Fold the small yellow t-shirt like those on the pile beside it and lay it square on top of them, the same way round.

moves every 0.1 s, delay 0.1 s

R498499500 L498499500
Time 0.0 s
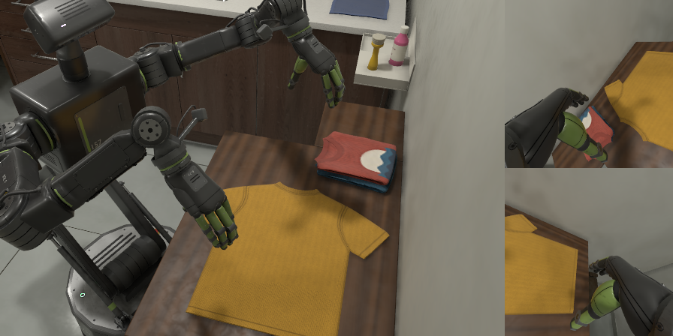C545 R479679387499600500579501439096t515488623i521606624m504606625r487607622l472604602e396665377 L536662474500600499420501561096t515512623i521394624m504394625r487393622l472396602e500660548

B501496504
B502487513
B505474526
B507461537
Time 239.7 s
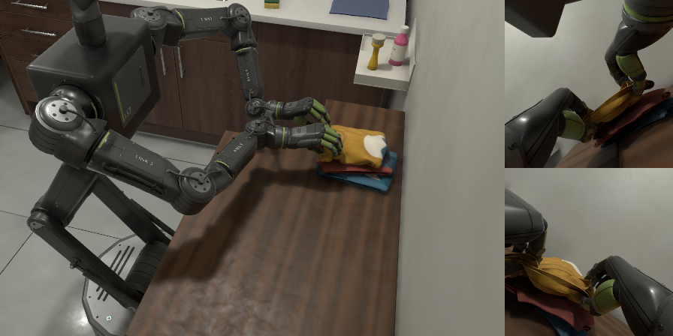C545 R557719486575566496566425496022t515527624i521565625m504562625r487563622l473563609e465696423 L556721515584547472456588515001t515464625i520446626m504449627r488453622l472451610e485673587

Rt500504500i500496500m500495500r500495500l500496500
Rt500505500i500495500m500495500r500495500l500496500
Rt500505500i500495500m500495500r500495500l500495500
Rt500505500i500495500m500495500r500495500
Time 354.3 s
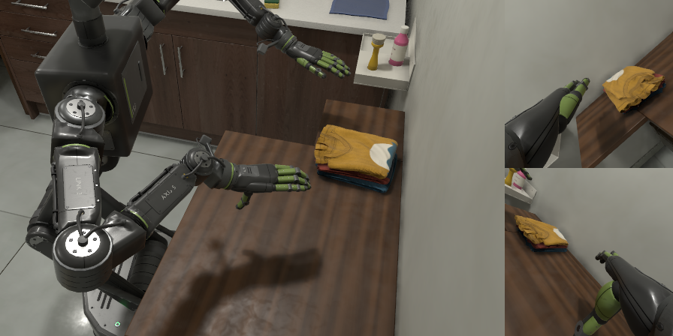C545 R513703426540591507590459515096t515463606i521630607m504631608r487631604l469625584e430663354 L549700541535592482418539542030t556396575i526357597m504346602r482355597l460377585e459632602

done
